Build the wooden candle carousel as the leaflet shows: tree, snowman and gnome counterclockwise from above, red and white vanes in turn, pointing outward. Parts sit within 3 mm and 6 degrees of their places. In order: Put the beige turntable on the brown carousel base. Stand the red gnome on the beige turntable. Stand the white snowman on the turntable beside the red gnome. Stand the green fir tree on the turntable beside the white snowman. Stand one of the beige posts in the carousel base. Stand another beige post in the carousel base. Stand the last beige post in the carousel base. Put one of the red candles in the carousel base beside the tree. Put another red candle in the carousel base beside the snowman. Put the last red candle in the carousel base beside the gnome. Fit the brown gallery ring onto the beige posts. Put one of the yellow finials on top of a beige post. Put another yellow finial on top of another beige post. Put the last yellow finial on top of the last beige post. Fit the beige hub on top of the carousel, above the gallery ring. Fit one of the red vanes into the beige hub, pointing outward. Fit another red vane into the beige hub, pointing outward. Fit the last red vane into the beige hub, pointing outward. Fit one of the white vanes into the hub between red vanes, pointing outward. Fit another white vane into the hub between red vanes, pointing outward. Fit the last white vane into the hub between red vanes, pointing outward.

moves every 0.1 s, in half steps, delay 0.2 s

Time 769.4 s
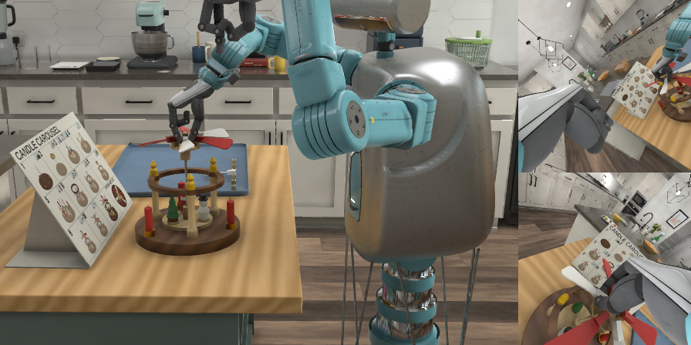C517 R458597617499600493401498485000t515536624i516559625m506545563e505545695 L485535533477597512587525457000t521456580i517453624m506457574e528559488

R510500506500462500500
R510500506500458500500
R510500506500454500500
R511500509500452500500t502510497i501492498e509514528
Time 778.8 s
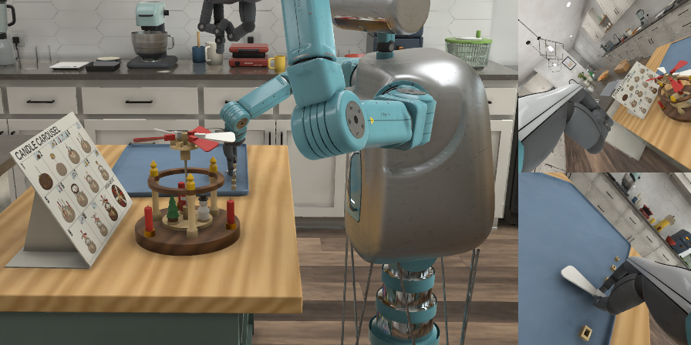C517 R478653737500600500496500600001t515535624i516559626m507543574e541576739 L485535533477597512587525457000t521456580i517453624m506457574e528559488

Ri502487496m500500497
R501496498t501509497m500500497
R501476498m500500497
R498452499m500500497
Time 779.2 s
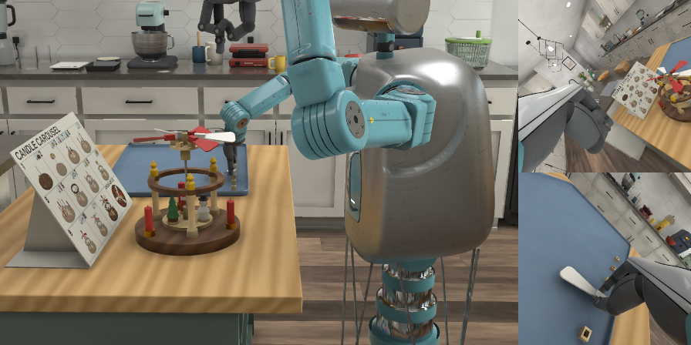C517 R478653737500600500496500600000t515534624i516557626m507543571e541576739 L485535533477597512587525457000t521456580i517453624m506457574e528559488

R498424499
R500404500500502500500t501510497m500500497e518470508
R500386500e517464507
R500376496500500500500m500500497
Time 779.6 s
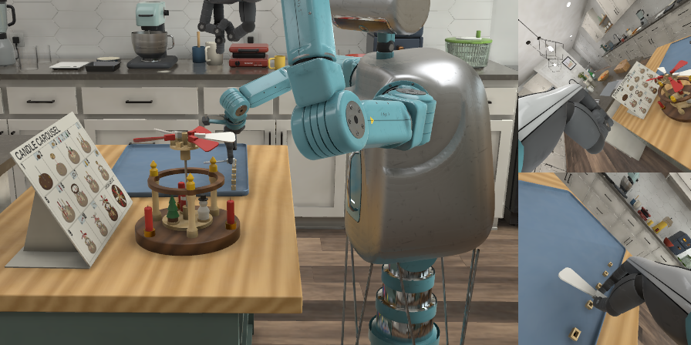C517 R478637737500600500496500600001t515534624i516556626m507543568e544571740 L485535533477597512587525457000t521456580i517453624m506457574e528559488

R497376480500492500500
R493380464500484500500i501490496m500501498
R485396437500478500500
R480414413500474500500e461462483
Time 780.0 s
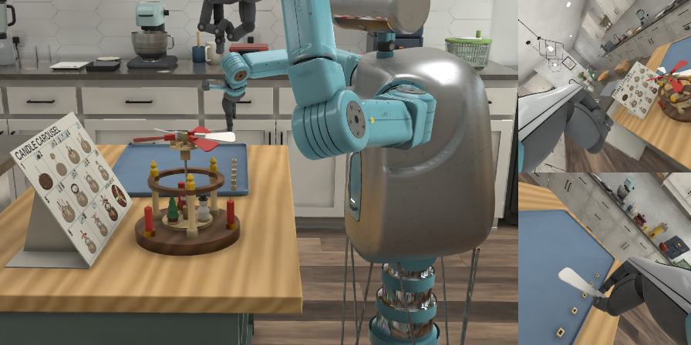C517 R478614734499600500493500600001t515534624i516556626m507544565e546566741 L485535533477597512587525457000t521456580i517453624m506457574e528559488

R475434394500468500500m500501498
R473448384499466502500e451452465
R473462380497464501500e452438459
R473470377496464503500e451436452
